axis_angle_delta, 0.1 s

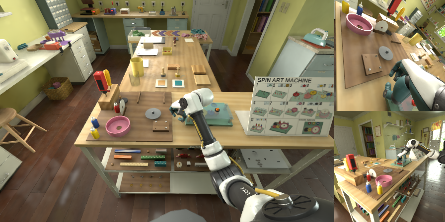R 540 -294 66, 2 0 -100, 94 35 2, 9, tips 17 30 106, 18 64 108, 6 43 74, -9 41 66, -21 39 59. Base. Head -23 42. Camera 75 -37 617, 67 -28 -69, -39 -92 0

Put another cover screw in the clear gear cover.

position: -0.1 4.4 -1.4; rotation: -0.47 0.84 0.28 0.1; thumb: 0.0 0.0 0.0; index: 0.0 0.0 0.0; middle: 0.0 0.0 0.0; ring: 0.0 0.0 0.0; little: 0.0 0.0 -0.1
base: 0.0 0.0 0.0
